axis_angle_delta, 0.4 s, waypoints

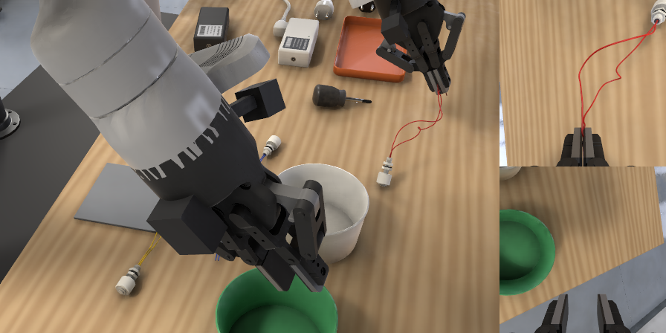R 547 -337 203, 53 9 -84, 84 -15 52, 25. L 637 123 106, 55 -20 -81, -83 2 -56, 1. Camera 612 -624 565, -24 71 -67, 95 31 0

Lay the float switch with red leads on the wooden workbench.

right position: 0.0 0.0 0.0
left position: 0.4 5.5 -4.8; rotation: 0.93 -0.31 0.20 3.2; gripper: 0.1
